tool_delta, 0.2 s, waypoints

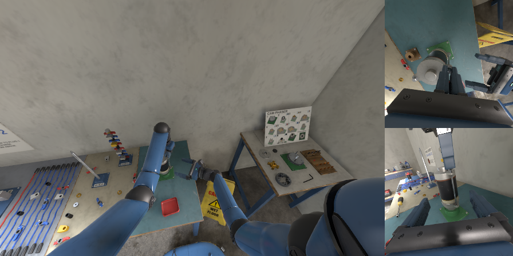R -75 776 442, -94 9 33, 33 0 94, 94. L -152 711 485, 0 100 1, 95 0 -31, 9. Base. Camera 939, 0 70 71, 100 0 0

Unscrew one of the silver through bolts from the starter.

R500500500 L500500501500500500491 B500500500
